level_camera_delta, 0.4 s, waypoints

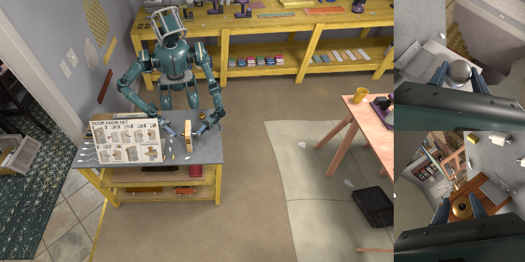R -215 1130 874, 71 33 -62, 0 88 47, 44. L -52 1130 873, -70 25 -67, 0 -94 -34, 50. Base. Camera 1258, -5 78 62, 100 6 0

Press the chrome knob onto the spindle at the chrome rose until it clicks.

R500500500 L502499501500500500521 B500500501
